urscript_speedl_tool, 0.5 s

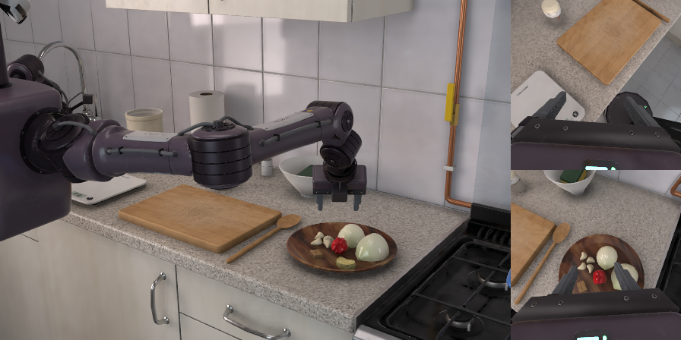R 174 545 1308, 6 82 57, 100 -1 -10, 68. L -433 524 1576, 51 86 -1, -3 0 -100, 110. Camera 668, -1 33 94, 100 2 0

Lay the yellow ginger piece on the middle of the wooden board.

speedl(in_tool([-0.158, 0.026, -0.049, 0.12, -0.04, -0.14]), a=5) # right
rq_move(97) # right
speedl(in_tool([0.001, 0.000, 0.000, 0.00, 0.00, 0.00]), a=5) # left
rq_move(0) # left
